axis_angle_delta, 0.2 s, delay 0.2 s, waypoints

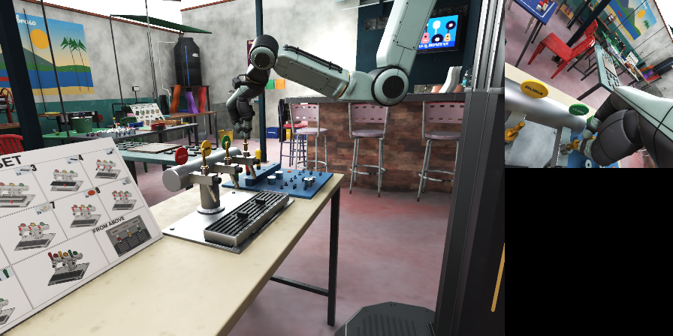R 579 69 1020, -7 -18 -98, 84 -54 4, 0, tips 21 45 149, 22 66 150, 8 55 75, -14 52 67. Base. Camera 261 948 1149, 31 -92 -25, -95 -31 -4

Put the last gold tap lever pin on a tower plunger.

position: 0.0 -0.2 -0.4; rotation: 0.23 -0.97 -0.02 0.8; thumb: 0.2 1.2 -0.4; index: 0.2 -1.2 -0.4; middle: 0.0 0.0 0.0; ring: 0.0 -0.1 0.0
base: 0.0 0.0 0.0
